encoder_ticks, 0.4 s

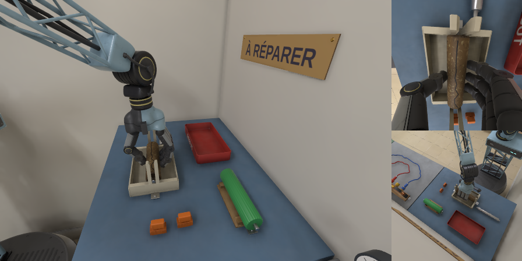R joints 46 56 66 110 -65 57 49, 699 0 56, 7 0 -100, 100 2 7, 38, tips 0 -32 175, 30 29 178, 0 29 178, -30 29 178. Torso joints 482. Camera 735 -490 405, 18 87 -46, 98 -20 2
2575,2682,2799,3300,1310,2694,2607,38,0,-32,175,30,29,178,0,29,178,-30,29,178,482

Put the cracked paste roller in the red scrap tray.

2603,2650,2855,3288,1360,2740,2576,23,0,0,162,30,10,172,0,11,172,-30,11,172,481
